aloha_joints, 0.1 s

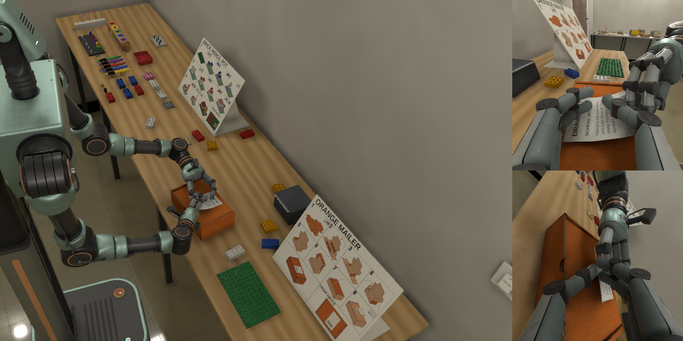R joints -3 -6 79 73 -61 -68, 482 7 867, 42 87 -27, 54 0 84, 0, tips 0 -7 145, 12 5 146, -12 8 147. L joints 16 0 56 79 -71 -14, 540 23 866, 25 -93 -27, -96 -26 0, 12, tips 0 15 144, 12 -14 146, -12 -15 146. Torso joints 806. Base. Camera 209 -1132 2158, 30 66 -69, 93 -35 6
[0.280, 0.005, 0.984, 1.378, -1.243, -0.240, 0.10, 0.000, 0.015, 0.144, 0.012, -0.014, 0.146, -0.012, -0.015, 0.146, -0.053, -0.101, 1.383, 1.283, -1.062, -1.190, 0.00, 0.000, -0.007, 0.145, 0.012, 0.005, 0.146, -0.012, 0.008, 0.147, 0.806, 0.000, 0.000, 0.000]

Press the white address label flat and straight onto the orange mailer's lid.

[0.302, 0.005, 0.919, 1.390, -1.234, -0.284, 0.00, 0.000, 0.006, 0.141, 0.012, -0.007, 0.144, -0.012, -0.008, 0.144, -0.053, -0.101, 1.382, 1.283, -1.063, -1.190, 0.00, 0.000, 0.000, 0.142, 0.012, -0.002, 0.142, -0.012, 0.002, 0.145, 0.806, 0.000, 0.000, 0.000]
